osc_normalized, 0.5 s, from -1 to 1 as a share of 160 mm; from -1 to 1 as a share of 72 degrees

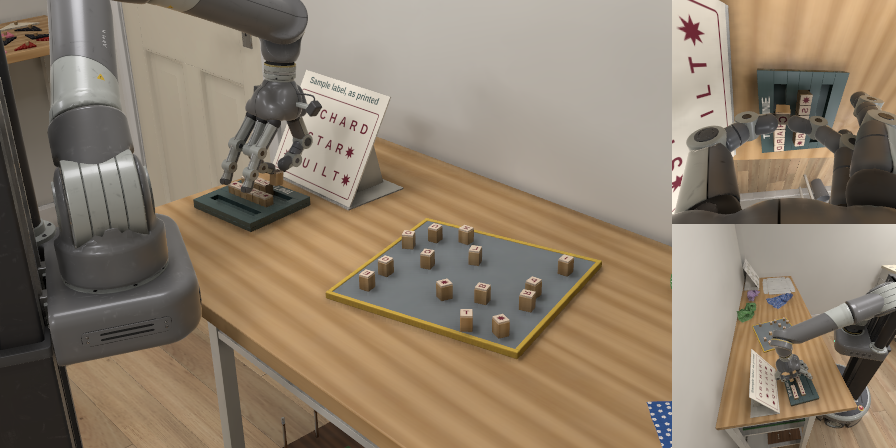R 387 413 71, -14 -8 -99, -87 -46 16, 11, tips 0 -20 158, 30 95 176, 0 15 160, -30 95 176. Base. Camera 45 -1201 748, 24 87 -44, 95 -30 -5

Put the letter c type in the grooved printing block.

[-0.032, 0.078, -0.129, -0.012, 0.018, 0.000, 1.00, 0.000, 0.000, 0.000, 0.000, 0.000, 0.000, 0.000, 0.000, 0.000, 0.000, 0.000, 0.000, 0.000, 0.000, 0.000]
